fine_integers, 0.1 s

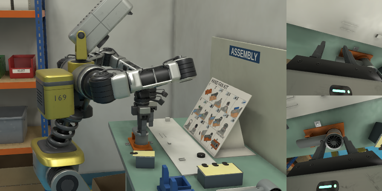R 309 6 81, 0 0 -100, -21 -98 0, 58. L 420 147 67, 0 0 -100, -23 -97 0, 56. Base. Camera -391 -1391 604, 44 87 -23, 89 -45 1
30941,563,8080,-31185,3365,6,5773,42022,14657,6716,31200,-3630,14,5632,0,0,0

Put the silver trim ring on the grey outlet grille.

30973,568,8032,-31187,3359,3,4989,42017,14657,6720,31200,-3631,14,5633,3,1,0
